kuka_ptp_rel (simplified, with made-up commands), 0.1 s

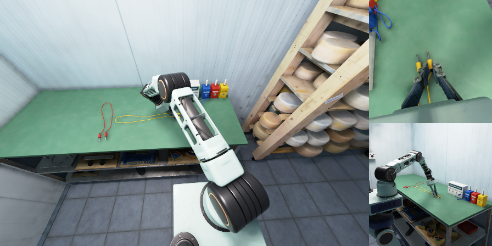R joints -23 69 10 62 -41 72 136, 599 150 29, 3 -54 -84, -100 -5 0, 14. Torso joints 406. Base. Head -4 52. Camera -5 130 716, 61 -4 -79, -7 -100 0

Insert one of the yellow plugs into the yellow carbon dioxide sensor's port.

PTP_REL {A1 -0.12, A2 -2.20, A3 0.02, A4 2.55, A5 -0.90, A6 -1.20, A7 -1.49}
GRIP(0.0)
